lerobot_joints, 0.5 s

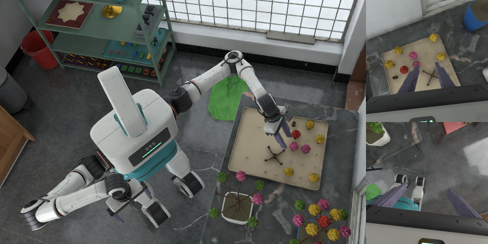R joints 147 50 -106 118 -45 98 -113, 300 -199 329, 0 0 -100, 0 -100 0, 128. L joints 111 89 -98 111 -102 82 -138, 457 494 186, 41 14 -90, 35 -94 1, 51. Torso joints 246. Base. Camera 865 -186 1671, -47 23 -85, 63 76 -14
{"right_j1.pos": 147.4, "right_j2.pos": 49.6, "right_j3.pos": -106.5, "right_j4.pos": 118.4, "right_j5.pos": -44.9, "right_j6.pos": 98.4, "right_j7.pos": -113.2, "right_grip.pos": 100, "left_j1.pos": 110.6, "left_j2.pos": 89.2, "left_j3.pos": -97.9, "left_j4.pos": 111.2, "left_j5.pos": -101.8, "left_j6.pos": 82.5, "left_j7.pos": -137.8, "left_grip.pos": 39, "t1.pos": 246.3, "forward.pos": 0.0, "left.pos": 0.0, "turn_left.pos": 0.0}

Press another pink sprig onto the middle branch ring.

{"right_j1.pos": 147.4, "right_j2.pos": 49.7, "right_j3.pos": -106.5, "right_j4.pos": 118.4, "right_j5.pos": -44.9, "right_j6.pos": 98.4, "right_j7.pos": -113.3, "right_grip.pos": 100, "left_j1.pos": 101.4, "left_j2.pos": 90.9, "left_j3.pos": -103.0, "left_j4.pos": 101.3, "left_j5.pos": -104.9, "left_j6.pos": 67.4, "left_j7.pos": -144.7, "left_grip.pos": 39, "t1.pos": 246.3, "forward.pos": -0.2, "left.pos": 0.0, "turn_left.pos": 0.0}
